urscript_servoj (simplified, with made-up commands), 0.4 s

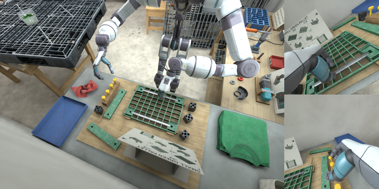R joints -11 47 14 125 48 -47 62, 543 -370 992, 34 62 -71, 88 -47 0, 62, tips 21 17 153, 30 99 155, 6 100 154. L joints 47 42 -76 128 10 -85 78, 473 42 854, -1 -3 -100, -100 3 1, 20, tips 22 -37 153, 29 -79 155, 6 -78 154. Torso joints 555. Base. Camera 1027 136 1726, -48 -23 -85, -37 93 -5
right: servoj([-0.1860, 0.8277, 0.2453, 2.1881, 0.8338, -0.8228, 1.0896])
right: rq_move(123)
right: set_thumb([0.021, 0.017, 0.153])
right: set_index([0.030, 0.099, 0.155])
right: set_middle([0.006, 0.100, 0.154])
left: servoj([0.8200, 0.7249, -1.3208, 2.2275, 0.1783, -1.4767, 1.3635])
left: rq_move(211)
left: set_thumb([0.022, -0.037, 0.153])
left: set_index([0.029, -0.079, 0.155])
left: set_middle([0.006, -0.078, 0.154])
set_torso([0.555])
set_base([0.000, 0.000, 0.0000])

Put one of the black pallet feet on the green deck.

right: rq_move(122)
left: servoj([0.8220, 0.7239, -1.3189, 2.2299, 0.1825, -1.4814, 1.3609])
left: rq_move(210)
left: set_index([0.030, -0.079, 0.155])
left: set_middle([0.005, -0.079, 0.154])
